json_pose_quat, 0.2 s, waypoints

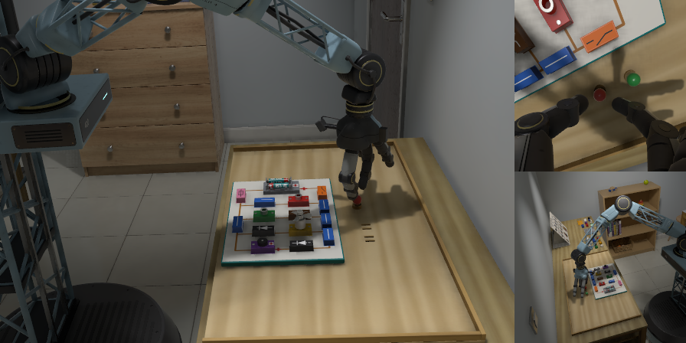R 801 -155 69, 0 -1 -100, 54 84 -1, 33, tips 0 -29 175, 30 125 157, 0 27 178, -30 125 157. Base. Camera 578 -1378 708, -1 90 -43, 100 -2 -6
{"arm": {"position": [0.801, -0.155, 0.069], "rotation": [0.001, -0.284, -0.959, 0.003], "gripper": 0.033, "thumb": [0.000, -0.029, 0.175], "index": [0.030, 0.125, 0.157], "middle": [0.000, 0.027, 0.178], "ring": [-0.030, 0.125, 0.157]}, "base": [0.000, 0.000, 0.000]}

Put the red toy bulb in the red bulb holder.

{"arm": {"position": [0.800, -0.155, 0.067], "rotation": [0.000, -0.283, -0.959, 0.003], "index": [0.030, 0.124, 0.157]}}
